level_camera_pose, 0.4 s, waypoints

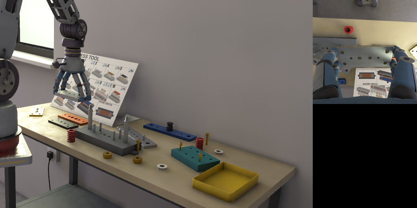R -301 348 1407, -1 100 1, -82 -1 57, 126, tips 18 -72 147, 18 71 147, -18 71 147, -18 -72 147. Camera 1308, 2 25 97, 100 -8 0
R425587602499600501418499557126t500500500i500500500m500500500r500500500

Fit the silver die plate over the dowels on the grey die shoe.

R447583590500600500420500559113t500516504i500475506m500475506r500526506
